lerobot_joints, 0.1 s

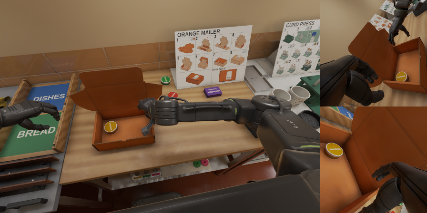R joints 55 34 -82 123 20 -75 58, 450 -15 122, 16 -2 -99, 86 49 13, 74, tips 12 -4 105, 20 82 105, 5 82 105, -8 33 55, -18 33 50. L joints 37 100 -49 130 111 -29 -30, 402 284 234, 15 -15 -98, -66 73 -21, 24, tips 13 -22 104, 17 -58 105, 4 -58 105, -11 -58 102, -23 -60 92. Torso joints 823. Base. Head -10 54. Camera 125 -11 624, 58 -10 -81, -17 -98 0
{"right_j1.pos": 55.5, "right_j2.pos": 34.2, "right_j3.pos": -81.9, "right_j4.pos": 123.3, "right_j5.pos": 19.5, "right_j6.pos": -74.8, "right_j7.pos": 57.9, "right_grip.pos": 92, "right_thumb_x.pos": 12.2, "right_thumb_y.pos": -4.2, "right_thumb_z.pos": 104.6, "right_index_x.pos": 19.6, "right_index_y.pos": 82.3, "right_index_z.pos": 105.3, "right_middle_x.pos": 5.2, "right_middle_y.pos": 82.5, "right_middle_z.pos": 105.2, "right_ring_x.pos": -8.4, "right_ring_y.pos": 33.5, "right_ring_z.pos": 55.4, "right_little_x.pos": -17.9, "right_little_y.pos": 33.0, "right_little_z.pos": 50.1, "left_j1.pos": 37.0, "left_j2.pos": 100.0, "left_j3.pos": -49.3, "left_j4.pos": 129.6, "left_j5.pos": 110.6, "left_j6.pos": -29.5, "left_j7.pos": -29.8, "left_grip.pos": 29, "left_thumb_x.pos": 12.9, "left_thumb_y.pos": -21.5, "left_thumb_z.pos": 104.0, "left_index_x.pos": 17.3, "left_index_y.pos": -57.8, "left_index_z.pos": 105.0, "left_middle_x.pos": 3.6, "left_middle_y.pos": -57.7, "left_middle_z.pos": 105.4, "left_ring_x.pos": -10.7, "left_ring_y.pos": -58.0, "left_ring_z.pos": 102.3, "left_little_x.pos": -23.2, "left_little_y.pos": -60.0, "left_little_z.pos": 92.1, "t1.pos": 823.5, "forward.pos": 0.0, "left.pos": 0.0, "turn_left.pos": 0.0, "pan.pos": -10.0, "tilt.pos": 54.0}

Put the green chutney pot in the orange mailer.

{"right_j1.pos": 54.8, "right_j2.pos": 47.3, "right_j3.pos": -81.2, "right_j4.pos": 130.0, "right_j5.pos": 20.1, "right_j6.pos": -71.9, "right_j7.pos": 56.8, "right_grip.pos": 91, "right_thumb_x.pos": 12.2, "right_thumb_y.pos": -4.2, "right_thumb_z.pos": 104.6, "right_index_x.pos": 19.6, "right_index_y.pos": 82.4, "right_index_z.pos": 105.3, "right_middle_x.pos": 5.1, "right_middle_y.pos": 82.6, "right_middle_z.pos": 105.2, "right_ring_x.pos": -8.4, "right_ring_y.pos": 33.6, "right_ring_z.pos": 55.3, "right_little_x.pos": -17.3, "right_little_y.pos": 33.1, "right_little_z.pos": 49.5, "left_j1.pos": 37.1, "left_j2.pos": 100.0, "left_j3.pos": -49.2, "left_j4.pos": 129.6, "left_j5.pos": 110.6, "left_j6.pos": -29.6, "left_j7.pos": -29.8, "left_grip.pos": 29, "left_thumb_x.pos": 13.0, "left_thumb_y.pos": -21.3, "left_thumb_z.pos": 104.1, "left_index_x.pos": 17.3, "left_index_y.pos": -57.8, "left_index_z.pos": 105.0, "left_middle_x.pos": 3.6, "left_middle_y.pos": -57.7, "left_middle_z.pos": 105.4, "left_ring_x.pos": -10.6, "left_ring_y.pos": -58.0, "left_ring_z.pos": 102.3, "left_little_x.pos": -23.2, "left_little_y.pos": -60.2, "left_little_z.pos": 92.1, "t1.pos": 823.0, "forward.pos": -0.1, "left.pos": 0.0, "turn_left.pos": 0.0, "pan.pos": -10.0, "tilt.pos": 54.0}
